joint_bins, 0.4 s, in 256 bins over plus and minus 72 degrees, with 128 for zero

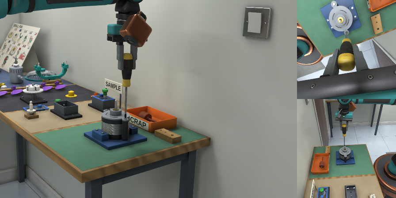R joints 14 1 84 -1 95 106, 646 -155 250, 0 -1 -100, 87 -50 0, 29. Camera -278 -803 442, 83 51 -25, 53 -85 4

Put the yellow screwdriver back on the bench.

128 128 128 127 129 167 2
